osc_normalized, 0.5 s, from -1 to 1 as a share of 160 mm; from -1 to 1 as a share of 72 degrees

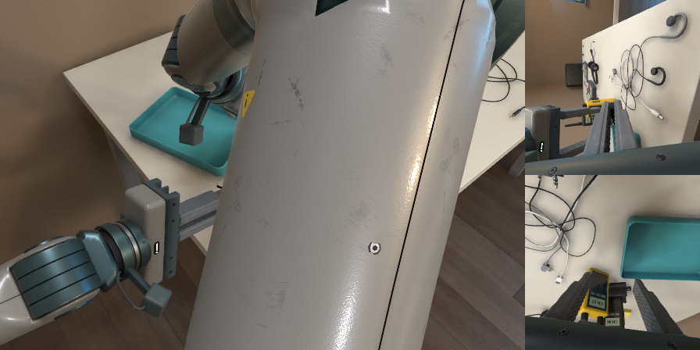R 645 -604 98, 30 -44 -84, 89 45 8, 72. L 512 -498 99, 25 -91 -33, -25 27 -93, 8. Camera 169 -341 605, 55 -33 -77, -49 -87 3

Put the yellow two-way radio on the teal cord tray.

[0.050, -0.149, -0.095, -0.129, 0.023, -0.265, -0.12, 0.004, 0.002, -0.001, 0.000, 0.000, 0.000, 1.00]
